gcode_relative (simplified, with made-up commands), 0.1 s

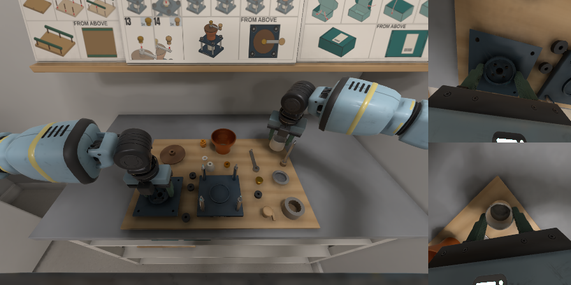R 605 -255 930, 19 -10 -98, -47 -88 0, 54. L 402 176 891, 0 0 -100, 1 -100 0, 68. Base. Head 0 46. Camera 177 0 1351, 70 0 -72, 0 -100 0

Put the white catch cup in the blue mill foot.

T1 G91 G1 X-11.6 Y10.8 Z18.1 A0.0 B-0.1 C1.5 S44.0
T2 G91 G1 X0.0 Y0.0 Z0.0 A0.0 B0.0 C0.0 S57.6
